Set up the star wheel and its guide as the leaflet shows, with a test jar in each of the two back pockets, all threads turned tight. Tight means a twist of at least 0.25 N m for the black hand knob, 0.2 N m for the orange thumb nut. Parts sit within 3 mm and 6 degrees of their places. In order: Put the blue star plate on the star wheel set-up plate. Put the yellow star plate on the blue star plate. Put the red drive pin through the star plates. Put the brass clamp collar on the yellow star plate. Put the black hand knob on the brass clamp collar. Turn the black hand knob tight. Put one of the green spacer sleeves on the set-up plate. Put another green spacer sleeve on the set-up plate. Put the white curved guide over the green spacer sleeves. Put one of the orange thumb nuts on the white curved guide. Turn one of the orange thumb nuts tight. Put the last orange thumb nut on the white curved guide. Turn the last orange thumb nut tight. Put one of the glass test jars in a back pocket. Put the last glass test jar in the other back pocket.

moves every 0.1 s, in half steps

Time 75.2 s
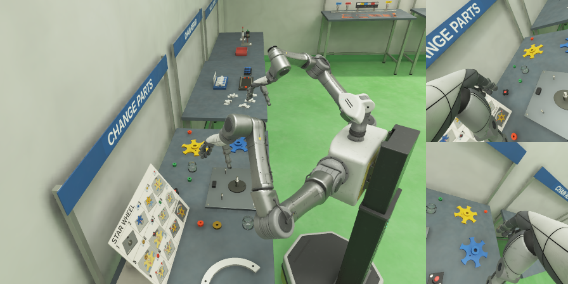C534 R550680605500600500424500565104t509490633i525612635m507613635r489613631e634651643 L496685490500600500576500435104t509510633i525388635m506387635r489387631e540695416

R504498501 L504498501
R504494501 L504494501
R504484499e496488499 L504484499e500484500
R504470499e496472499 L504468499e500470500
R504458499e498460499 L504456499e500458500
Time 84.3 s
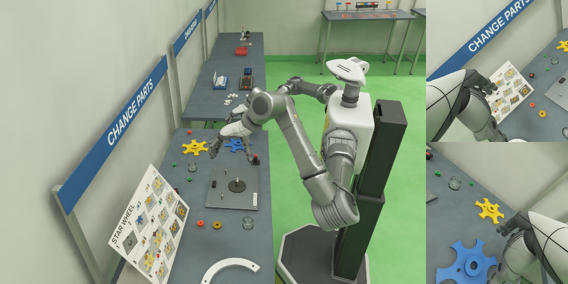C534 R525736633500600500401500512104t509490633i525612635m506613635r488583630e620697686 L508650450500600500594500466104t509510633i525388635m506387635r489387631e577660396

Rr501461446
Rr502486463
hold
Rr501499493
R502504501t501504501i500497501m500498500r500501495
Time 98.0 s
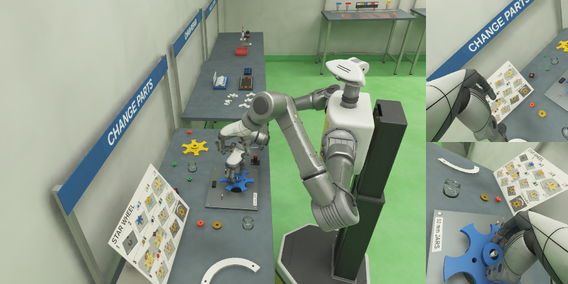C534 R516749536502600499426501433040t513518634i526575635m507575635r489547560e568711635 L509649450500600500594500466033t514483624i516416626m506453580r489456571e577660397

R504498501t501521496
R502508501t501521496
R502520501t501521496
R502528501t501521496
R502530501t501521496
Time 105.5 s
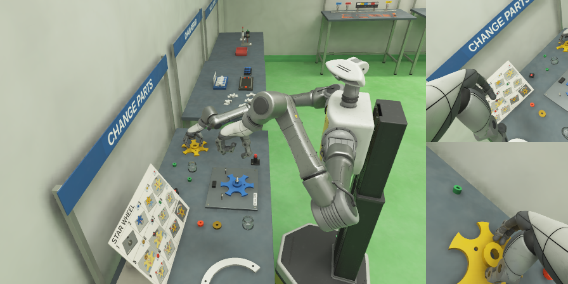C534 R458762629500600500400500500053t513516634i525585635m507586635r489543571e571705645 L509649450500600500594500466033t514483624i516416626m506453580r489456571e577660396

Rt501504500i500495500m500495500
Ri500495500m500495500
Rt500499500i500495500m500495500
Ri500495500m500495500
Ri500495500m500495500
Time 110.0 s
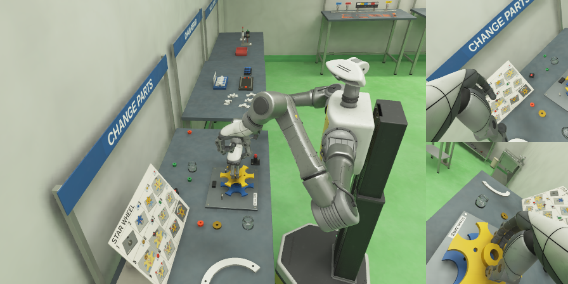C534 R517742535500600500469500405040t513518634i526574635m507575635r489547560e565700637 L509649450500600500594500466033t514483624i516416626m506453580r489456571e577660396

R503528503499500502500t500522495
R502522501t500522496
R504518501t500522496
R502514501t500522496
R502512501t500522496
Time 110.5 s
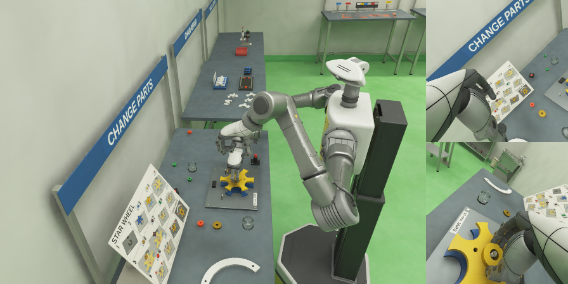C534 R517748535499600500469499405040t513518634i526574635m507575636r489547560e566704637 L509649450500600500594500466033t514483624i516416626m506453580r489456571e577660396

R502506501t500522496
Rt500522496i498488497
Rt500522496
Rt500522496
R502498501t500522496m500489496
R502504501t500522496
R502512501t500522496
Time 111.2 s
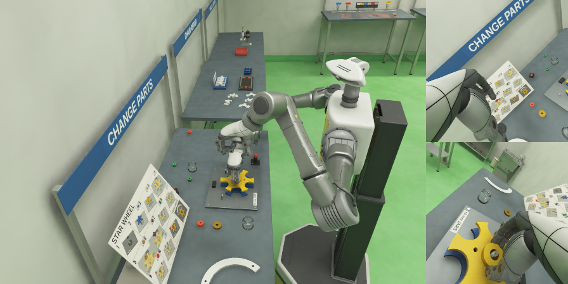C534 R517749535499600500469499405040t513518634i526574635m507575635r489547560e566705637 L509649450500600500594500466033t514483624i516416626m506453580r489456571e577660396

R502512501t500522496
R502510501t500517497i498491498m500492497
Rt500506499i499497499m500497499
Rt500499500i500501500m500501500
hold
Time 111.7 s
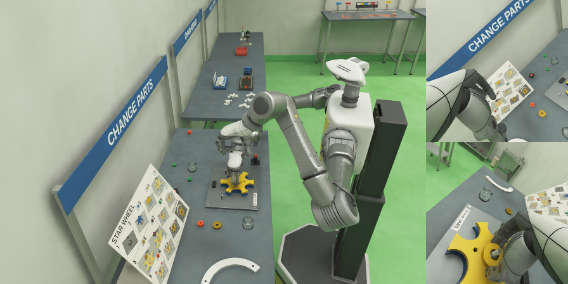C534 R517752535499600500469499405042t513517634i526575635m508576636r489547560e567706636 L509649450500600500594500466033t514483624i516416626m506453580r489456571e577660397

Ri500501500m500501500
Rt500499500i500501500
Rt500498500i500503500m500503500
Rt499494500i500509500m500508500r500499503
Rt499493500i500512500m500512500r500497506
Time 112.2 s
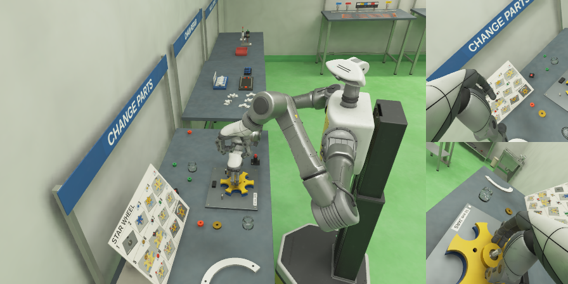C534 R517752535499600500469499405049t513514634i526580636m508580636r489547561e567706636 L509649450500600500594500466033t514483624i516416626m506453580r489456571e577660397

Rt499495500m499510500r500497507
Rt500499500r500498507
Rt500502500i499502500r500499505
Rr500500504
hold
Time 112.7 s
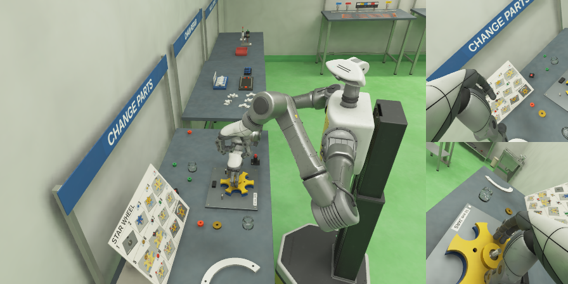C534 R517752535499600500469499405062t512511634i525590636m507590636r489543571e567706636 L509649450500600500594500466033t514483624i516416626m506453580r489456571e577660396

Rt500501500
hold
R502496501
R502494501
R502494501
hold
R502496501
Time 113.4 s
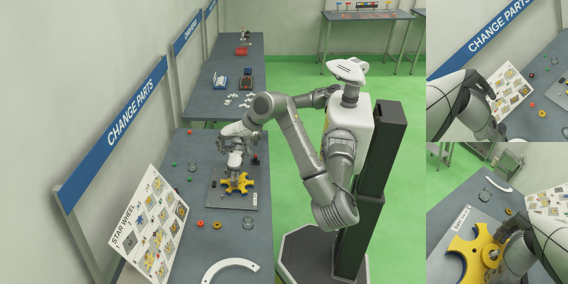C534 R517751535499600500469499405062t512512634i525590636m507590636r489544571e567706636 L509649450500600500594500466033t514483624i516416626m506453580r489456571e577660396

hold
R502496501
hold
hold
R505474503t500502500i500499500m500498500e492476502
R507448508500498500500t501505500i500495500m500494500e490462509
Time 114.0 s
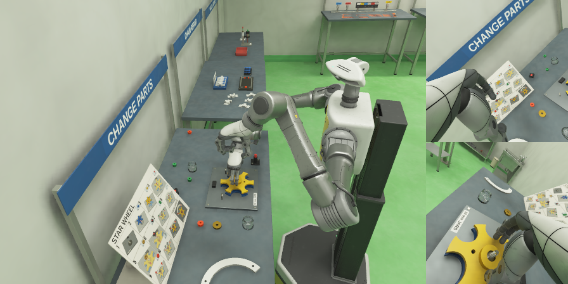C534 R517748535499600500469499405060t512513634i525589636m507589636r489544571e566704637 L509649450500600500594500466033t514483624i516416626m506453580r489456571e577660396

R515434521t501508500i500492500m500491500
R524436537500496500500t502510500i500489500m500489500
R535448558500496500500t502510500i500495500m500494500
R542464577498494499500t501503500i500495500m500495500
R551486593498494499500t500503500i500496500
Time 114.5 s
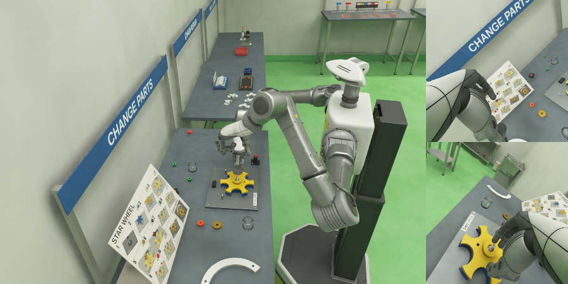C534 R524735549498600499473498404038t514524634i525579636m507577636r489544571e570696649 L509649450500600500594500466033t514483624i516416626m506453580r489456571e577660397

R559498603499492498500t500501500i500498500m500498499
R563508610499492498500t500508498i500495499m500495498r500500498
R564514612499492498500t500501500i500499500m500499500r500499500
R563518610499492498500t500504500i500497500m500498500r500500499
R559516605499492498500t499497501i500501500m500502501r500500501
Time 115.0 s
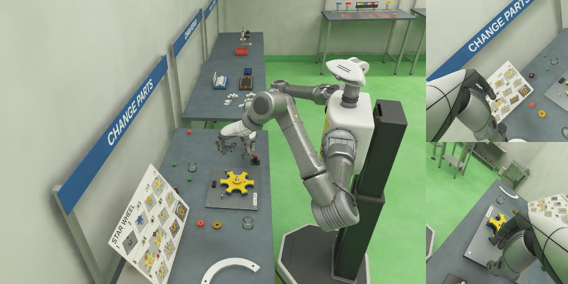C534 R540738576498600497479497402030t515528634i525574635m507574635r489543570e592695672 L509649450500600500594500466033t514483624i516416626m506453580r489456571e577660396

R550514587
R539510566
R521506535501498498500t500499500
R508502512
hold
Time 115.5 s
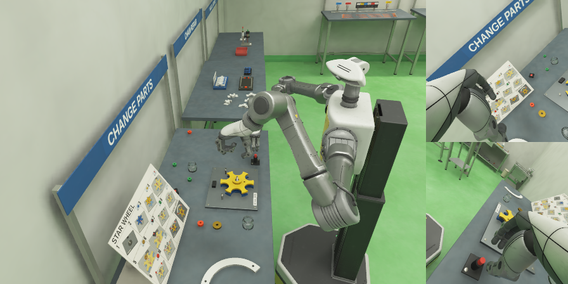C534 R546740588499600497481497402033t514526634i525575635m507575635r489543571e605693681 L509649450500600500594500466033t514483624i516416626m506453580r489456571e577660396

R502500501499500498500
hold
hold
hold
hold
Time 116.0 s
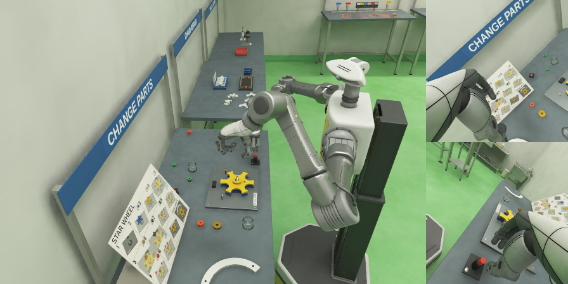C534 R546740588500600497481497402033t514526634i525575635m507575635r489543571e605693681 L509649450500600500594500466033t514483624i516416626m506453580r489456571e577660396

R502522501
R502546501
R502556501
R502550501
R502538499
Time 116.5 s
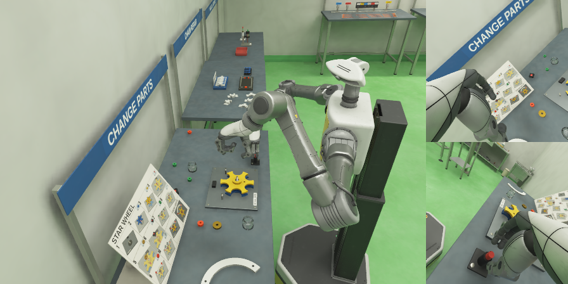C534 R546751588500600497481497402033t514526634i525575635m507575635r489543571e606699680 L509649450500600500594500466033t514483624i516416626m506453580r489456571e577660396

R504526499
R502512501
R502504501
hold
Rt500502500i500499500m500498500
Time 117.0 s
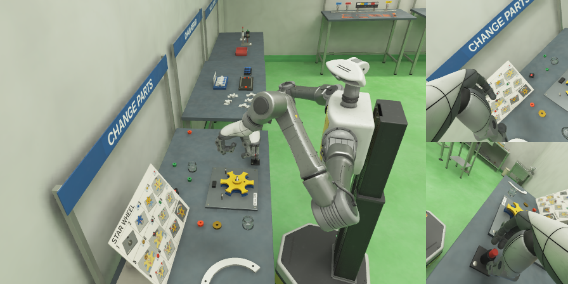C534 R546754588500600497481497402033t514526634i525575635m507575635r489543571e607702679 L509649450500600500594500466033t514483624i516416626m506453580r489456571e577660396

Rt501505500i500496500m500495500
Rm500495500
Rt501504500i500496500m500495500
Rt501504500i500496500m500495500
Ri500496500m500495500
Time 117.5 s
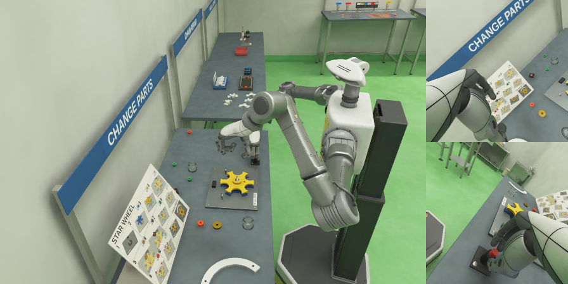C534 R546754588500600497481497402020t516532634i525569635m507568635r489543571e607702679 L509649450500600500594500466033t514483624i516416626m506453580r489456571e577660396

Rt501503500i500496500m500495500
Rt501504500i500496500m500495500
Ri500496500m500495500
Rt501504500i500496500
Rt501504500i500496500
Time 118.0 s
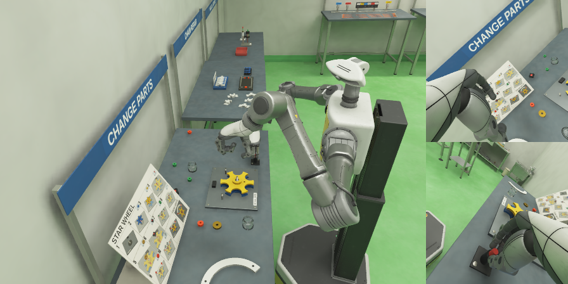C534 R546754588500600497481497402009t516537634i525563635m507561636r489543571e607702679 L509649450500600500594500466033t514483624i516416626m506453580r489456571e577660396

Ri500496500
Rt500502499i500499499m500498499
Rt501508497i499497498m500495498r500500498
Rt501514495i499495498m500493497r500500497
Rt501514495i499494498r500500497
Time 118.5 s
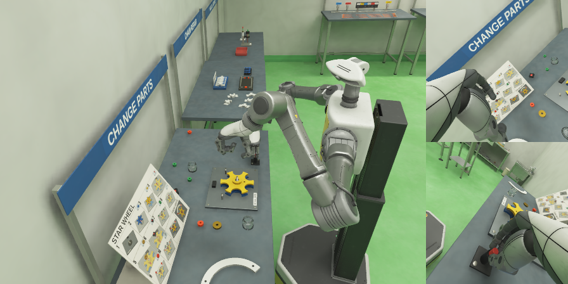C534 R546754588500600497481497402005t517539633i525562635m507558635r489544569e607702679 L509649450500600500594500466033t514483624i516416626m506453580r489456571e577660396

Rt500509498i499495499m500497499r500500497
Rt500508498r500500497
Rt500508498r500500497
Rt500508497r500500497
Rt500509497r500501497
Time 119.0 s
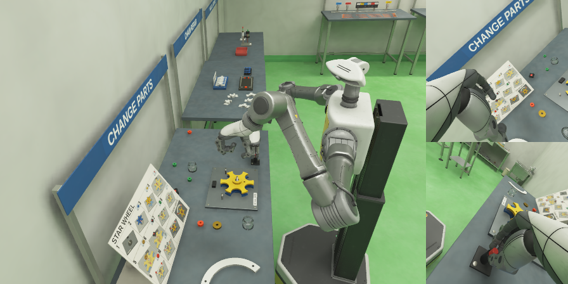C534 R546754588500600497481497402005t517539634i525562635m507559635r489544564e607702679 L509649450500600500594500466033t514483624i516416626m506453580r489456571e577660396

R502494501t500509497r500501497
R502476501t500508497r500501497
R502456501t500508497r500501498
R502444499t500508498i499495498e489460505
R501444496t500508498r500502499
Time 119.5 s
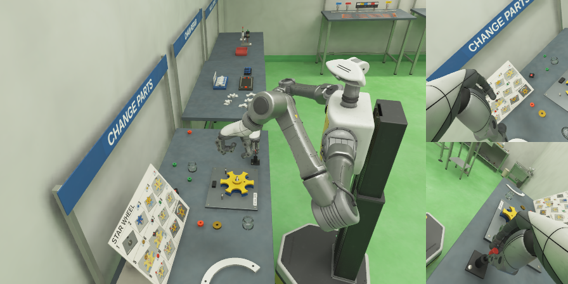C534 R546745587500600497481497402005t517539634i525562635m507559635r489545561e606697680 L509649450500600500594500466033t514483624i516416626m506453580r489456571e577660396

R492454473500494500500t500508498
R481470445500490500500t500508497
R466486410500482500500t500508497
R455498388500474500500t500508497
R454504376498468501500t500509497m500496498
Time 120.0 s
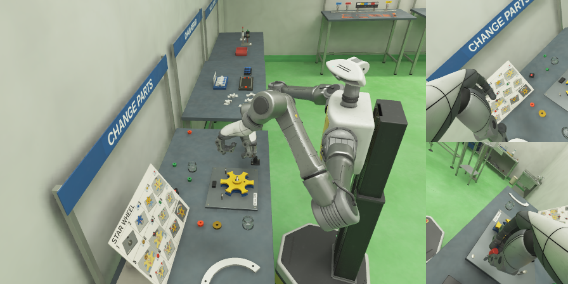C534 R538740567501600498497498400005t517539633i525562635m507559635r489547560e588696669 L509649450500600500594500466033t514483624i516416626m506453580r489456571e577660396

R453508374498468501500t500511497i499494498
R456508375499470502500t500512496m499495497
R458510383499472502500t500513496i499493497
R464508404499480502500t500513496i499492497m499494497
R474506428499488502500t500513496m500495498
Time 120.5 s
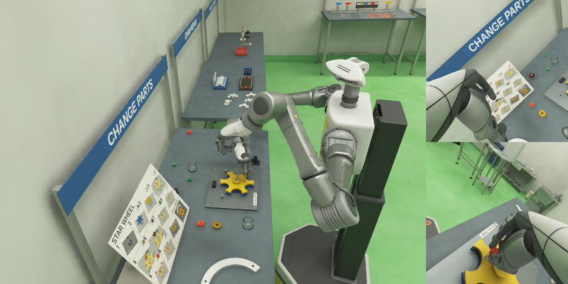C534 R527743538502600497520497402003t517540633i526563635m506556633r489547560e565698640 L509650450500600500594500466033t514483624i516416626m506453580r489456571e577660397

R486502462499494502500t500512496i498491497m500497499
Rt500512496
Rt500510497m500499500
Rt499507498i498492498
Rt499507498
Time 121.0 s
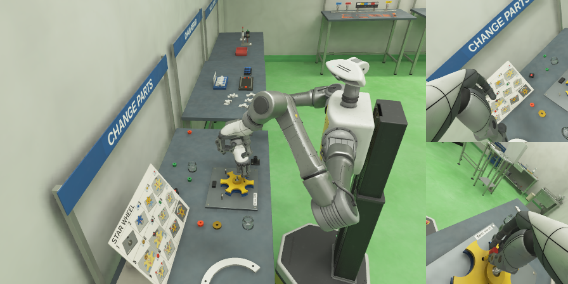C534 R526743535501600497522497403003t517540634i526563635m506556634r489547560e563698634 L509649450500600500594500466033t514483624i516416626m506453580r489456571e577660397

Rt499508498m500499500
R502498501498500499500t499508497
R501500504494500495500t499508497m501500500
R500502506494500495500t499507498i498493497m501501500
R501506504495500497500t499506498
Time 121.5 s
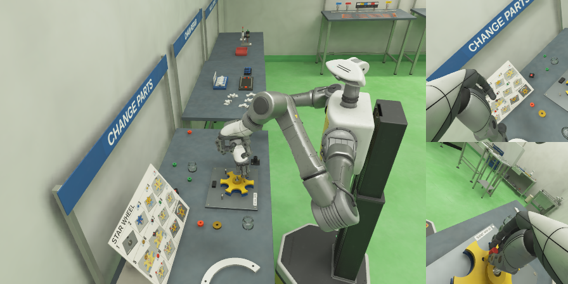C534 R525744535503600494522493403004t517540634i526563635m507557634r489547560e564700635 L509649450500600500594500466033t514483624i516416626m506453580r489456571e577660396

R503508503t499507498
R502508501t499508497
R502506501t499508497
Rt499508497
Rt499508498i499492497
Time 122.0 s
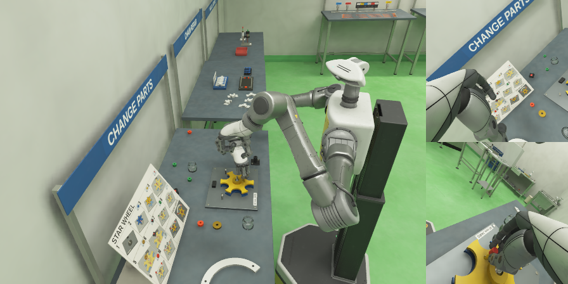C534 R525746535504600493522492403004t517540633i526563635m507557634r489547560e564701635 L509649450500600500594500466033t514483624i516416626m506453580r489456571e577660396

Rt499508498
Rt499508498
R502502501498500499500t499508497m500499500
R501510502494500495500t499508497
R501516502492500494500t499508497e503514497
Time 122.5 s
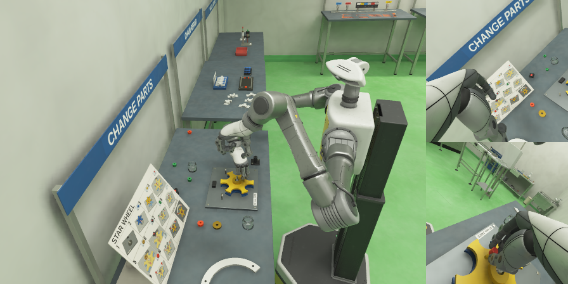C534 R525747535506599491522489403003t517540633i526562635m507557634r489547560e565703635 L509649450500600500594500466033t514483624i516416626m506453580r489456571e577660397

R502516501t499508498
R502512501t499508498
R504510501t499508498
R504508501t499508497
Rt499509497
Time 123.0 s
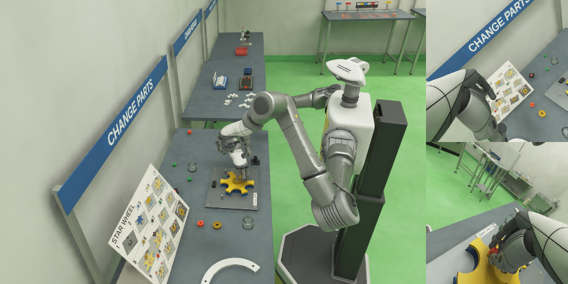C534 R525750535506599489522488403003t517540634i526562635m507556634r489547560e565704635 L509649450500600500594500466033t514483624i516416626m506453580r489456571e577660397

Rt500511496i497491497
Rt500512496
Rt500513495i497490496m500499500
R502506501502500501500t500513496i498489496
R504510501507500504500t500513496
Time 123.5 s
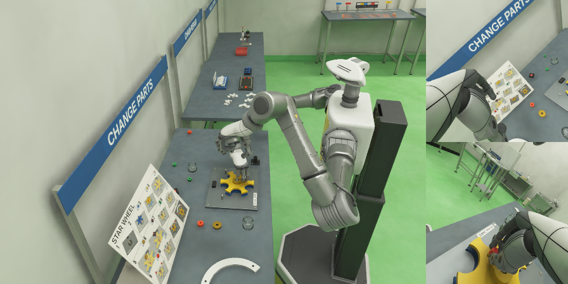C534 R525750535505599490522489403003t517540633i526563635m507556633r489547560e565704635 L509649450500600500594500466033t514483624i516416626m506453580r489456571e577660397

R504514501507500504500t500513496
R505516503505500503500t500513496m500500501
R503516503t500507498i499495498m500500501
Rt500501500i500501500
Rt500499500m500501501
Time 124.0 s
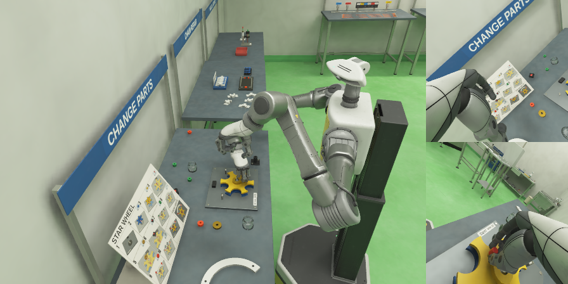C534 R526750535503600492522492403004t517539634i526564635m506555632r489547560e565704635 L509649450500600500594500466033t514483624i516416626m506453580r489456571e577660397

Ri500501500m500502502
Ri500501500m500503502
Rt500500499
R502512506t499496499i500505500m501509503
Rt499491500i499507500m501517505r500498505
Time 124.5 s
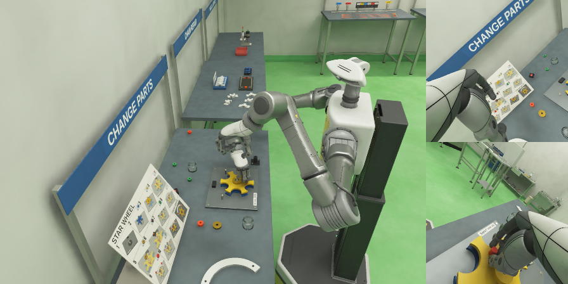C534 R526751535503600492522492403009t516536633i526567635m506557630r489547560e565704635 L509649450500600500594500466033t514483624i516416626m506453580r489456571e577660397

Rm501520506r500497507
Rt499495501i500502500m501522507r500497507
Rt500499500m501523508r500499506
Rt500501500i500499500m501522508
Rt500501500m500508504r500500503
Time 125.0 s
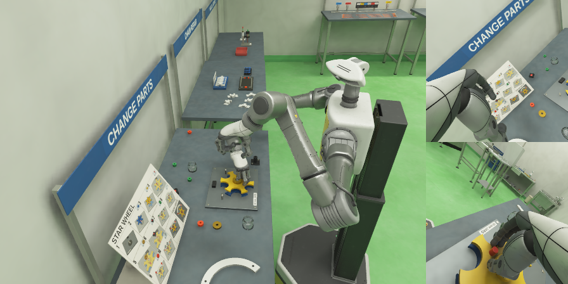C534 R526752535503600493522492403030t515530634i526571635m507582637r489544570e565704635 L509650450500600500594500466033t514483624i516416626m506453580r489456571e577660397

Rm500493499
Rt500505500i500498500m499494498
R502500501t501511498i499495499m499492497r500500498
R502498501t501517496i499493498m499493497r500500497
R502496501t499497500i500502500m500496500r500500501
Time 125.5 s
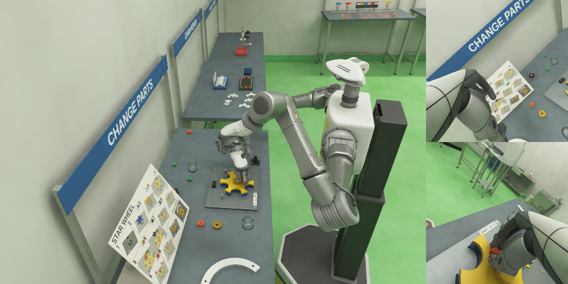C534 R526752535504600493522492403011t517541632i525566634m506571634r489544569e565704634 L509649450500600500594500466033t514483624i516416626m506453580r489456571e577660397

R502494501
Rt498488502i501505501
R502496501t499495501
Rt500499500i500501500
Rt500501500
Ri500499500
hold
R504490501
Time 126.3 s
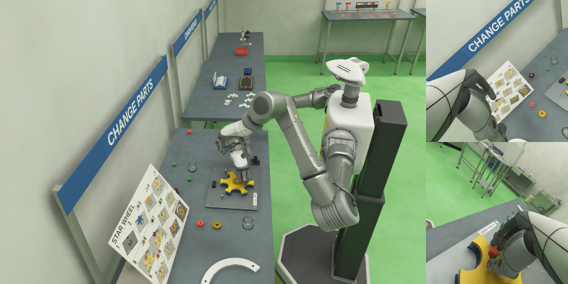C534 R526752535504600493522492403024t515530634i526571635m507571635r489543572e565704635 L509649450500600500594500466033t514483624i516416626m506453580r489456571e577660397

R504476501
R502458501
R502446501
R502444501
R502452501
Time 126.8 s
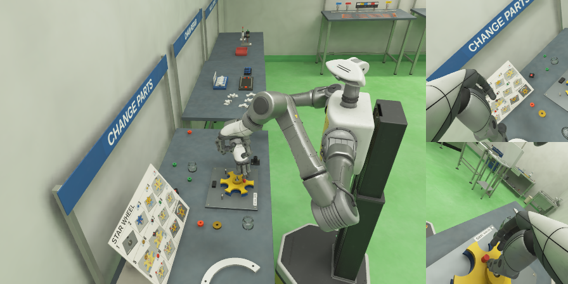C534 R526741535503600493522492403024t515530634i526570635m507571635r489543572e564699635 L509649450500600500594500466033t514483624i516416626m506453580r489456571e577660397

R502468501
hold
hold
hold
B500500504
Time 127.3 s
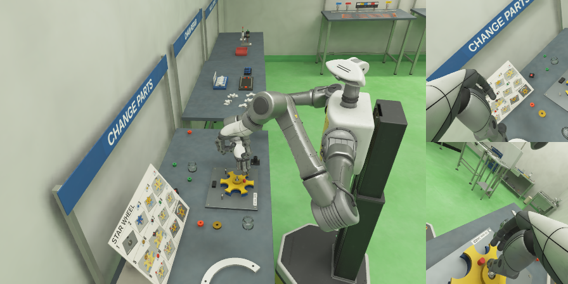C534 R526738535504600493522492403024t515530634i526570635m507571635r489543572e563696636 L509649450500600500594500466033t514483624i516416626m506453580r489456571e577660397

B500500515
B500500531
B500500547
B499500560
B499500568
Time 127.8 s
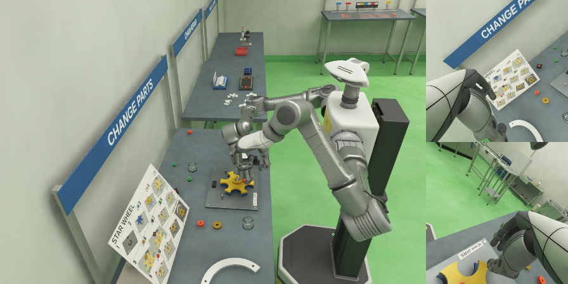C534 R527738516505600493536492407024t515530634i526570635m507571635r489543572e551697624 L523650429500600500598500481033t514483624i516416626m506453580r489456571e595660388

B499500573
B500500572
B500500567
B499500558
B499500546
